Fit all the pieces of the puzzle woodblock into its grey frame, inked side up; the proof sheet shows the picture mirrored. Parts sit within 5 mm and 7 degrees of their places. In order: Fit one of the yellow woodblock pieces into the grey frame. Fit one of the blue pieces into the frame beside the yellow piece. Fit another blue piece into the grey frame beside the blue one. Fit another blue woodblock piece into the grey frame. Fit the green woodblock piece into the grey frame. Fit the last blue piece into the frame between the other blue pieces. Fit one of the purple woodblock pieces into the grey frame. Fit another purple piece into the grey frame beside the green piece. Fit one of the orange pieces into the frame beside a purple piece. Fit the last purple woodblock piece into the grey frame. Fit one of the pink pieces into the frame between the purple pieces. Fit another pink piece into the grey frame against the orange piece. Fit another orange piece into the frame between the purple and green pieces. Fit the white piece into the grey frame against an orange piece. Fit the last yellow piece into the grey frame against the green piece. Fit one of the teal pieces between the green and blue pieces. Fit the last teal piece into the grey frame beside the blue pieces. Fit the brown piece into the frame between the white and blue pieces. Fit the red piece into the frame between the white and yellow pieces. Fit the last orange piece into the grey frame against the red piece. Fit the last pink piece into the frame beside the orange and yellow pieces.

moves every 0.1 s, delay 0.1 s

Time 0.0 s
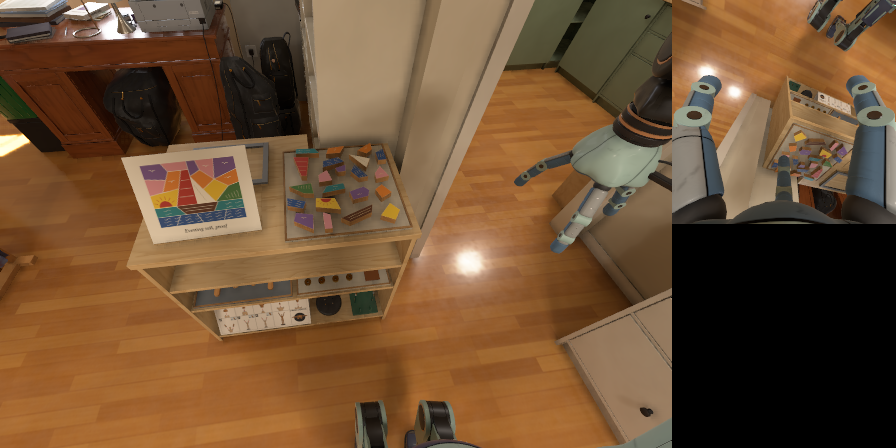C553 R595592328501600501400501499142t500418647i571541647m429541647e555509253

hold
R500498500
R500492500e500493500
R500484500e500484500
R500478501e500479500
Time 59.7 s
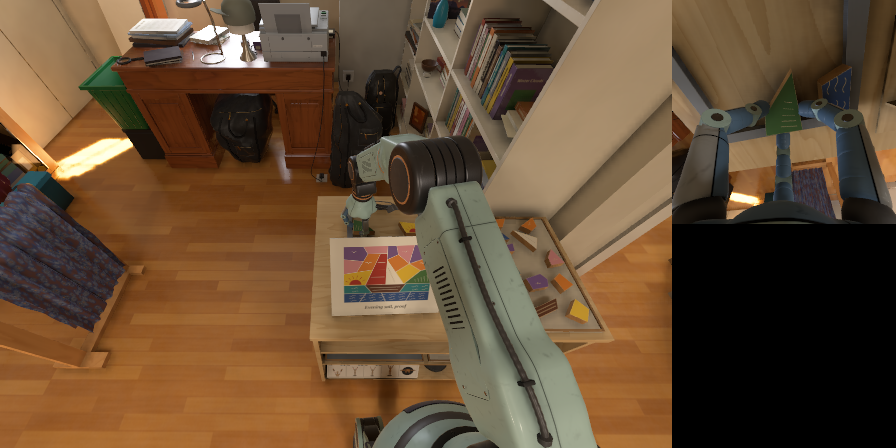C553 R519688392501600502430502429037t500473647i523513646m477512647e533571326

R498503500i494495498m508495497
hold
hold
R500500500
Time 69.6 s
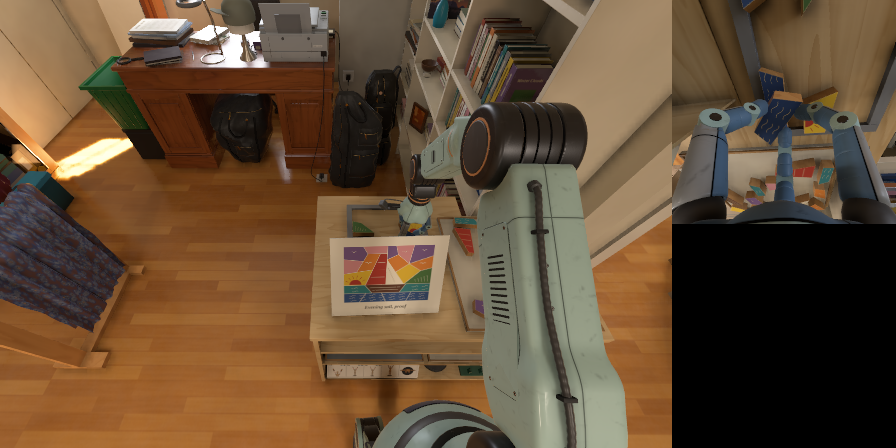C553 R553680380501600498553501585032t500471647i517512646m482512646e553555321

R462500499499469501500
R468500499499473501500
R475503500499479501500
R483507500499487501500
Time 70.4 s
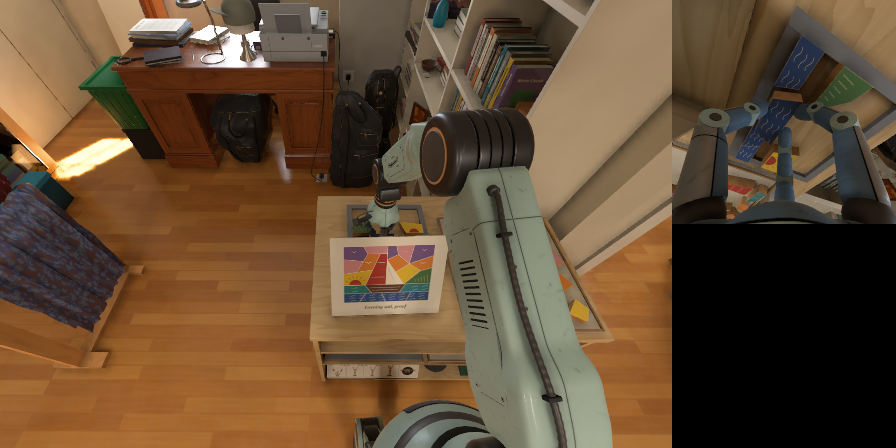C553 R534682380501600497501503600032t500471647i517512646m482512646e541558321

hold
R500502500501501500500
R500504500
R500505499501501499500
R500505500
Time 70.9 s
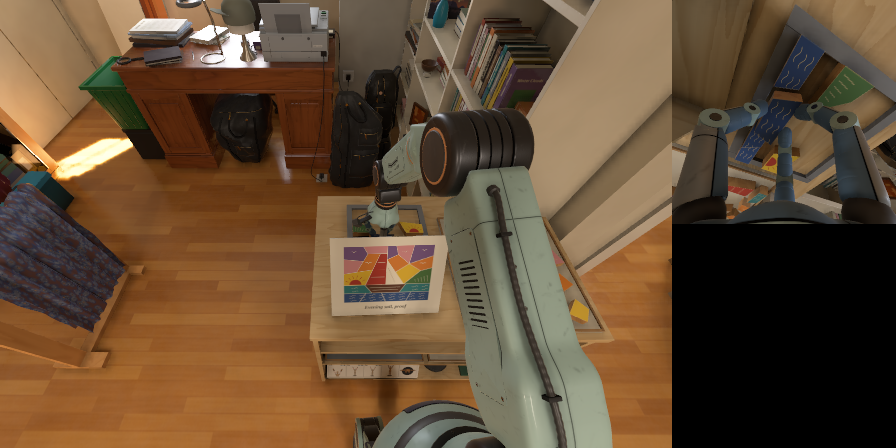C553 R534683380501600498502502600032t500471647i517512646m482512646e541558322

R500505500
R500506500
R500506500
R500505500
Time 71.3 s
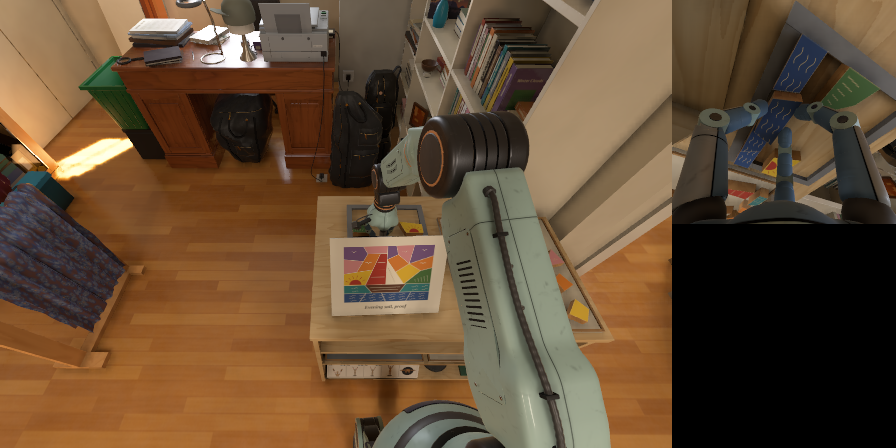C553 R534686380502600499503501600032t500471647i517512646m482512646e541560322

R500505500
R500506500
R500505499
R500503498
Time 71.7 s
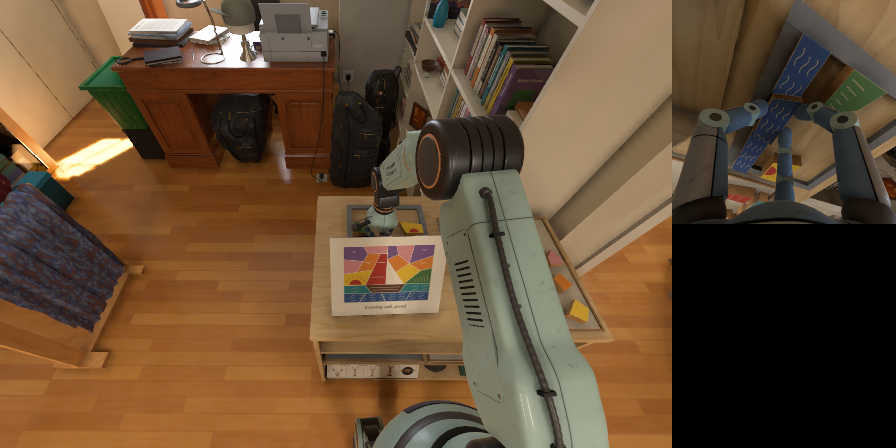C553 R534688380502600499503501600032t500471647i517512646m482512646e540562323

R500502498
R500502498
hold
R500501500
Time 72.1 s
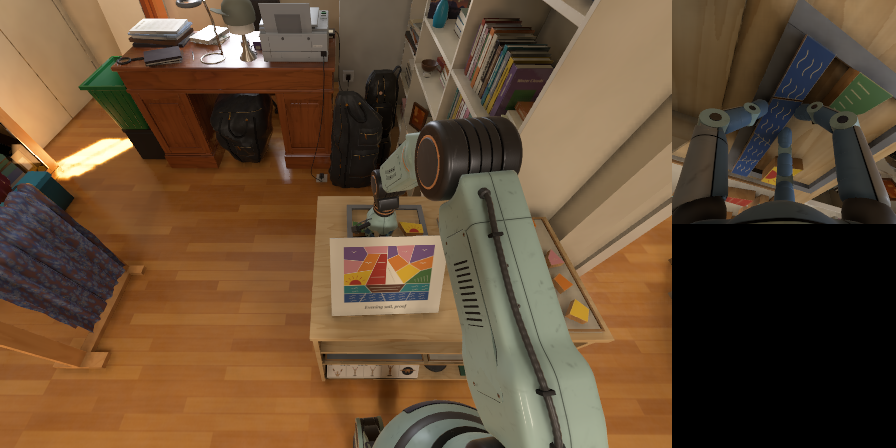C553 R534690379502600499503501600032t500471647i517512646m482512646e540562323

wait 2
Ri500496499m500496499
Rt500504499i501497500m500497500
Rt500499500i501500500m499500500
Rt500497500i502501500m498501500
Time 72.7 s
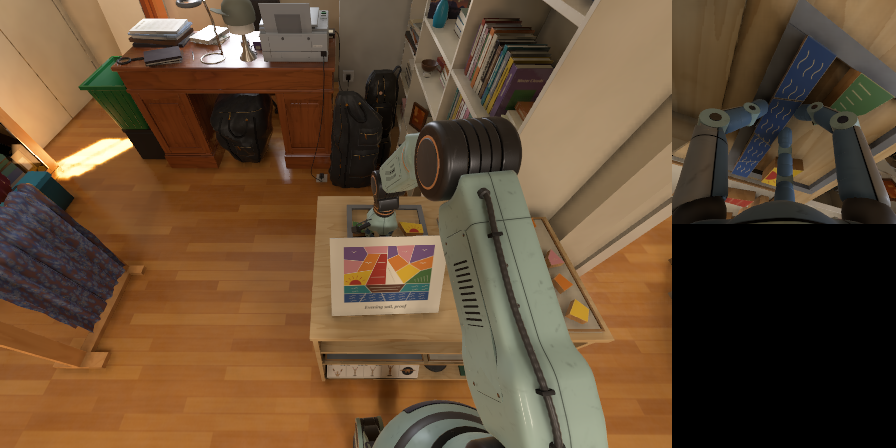C553 R534690379502600499503501600033t500470647i517512646m482513646e540562323

Rt500497500i503502500m497502500
Ri503501500m497501500
hold
Rt500502500
R500498500
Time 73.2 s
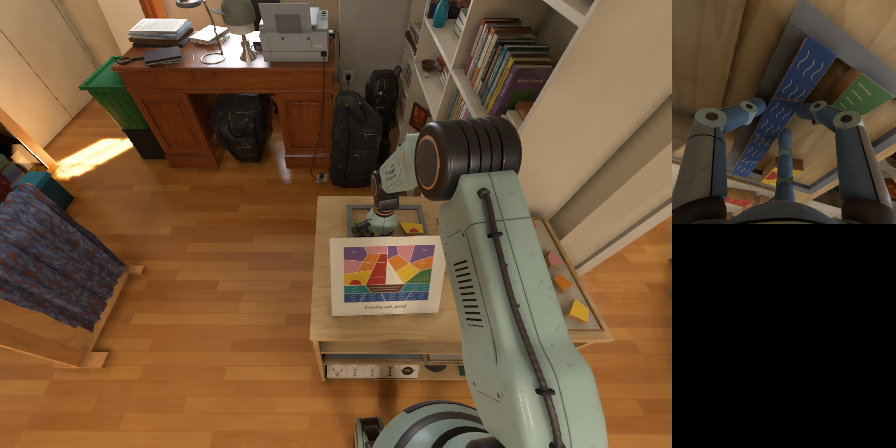C553 R534690379502600499503501600039t500468647i520514646m479514646e540562323

R500492500
R500484500
R509480499500501500500i503501500m498501500
R523482499500503500500i504501501m497501501
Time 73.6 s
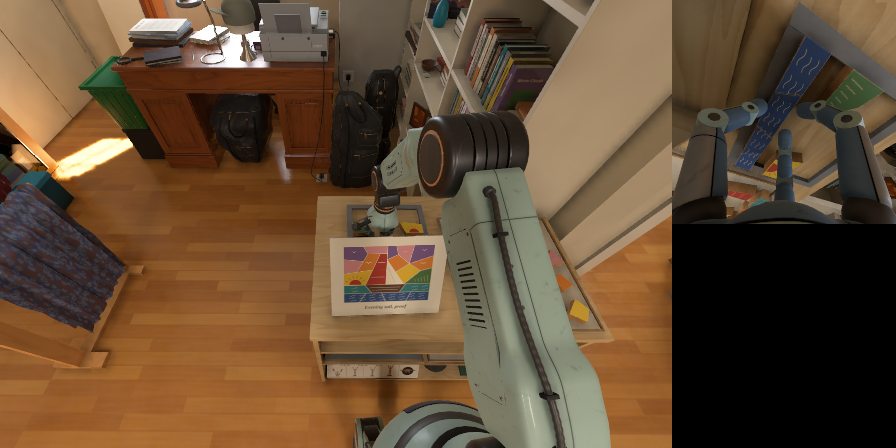C553 R534685379502600499503501600038t500470647i520513646m479514646e541560322

R539488498500505501500i505501501m497501501
R551495497500506501500m497500501
R557499497500506500500
R559500497500506500500
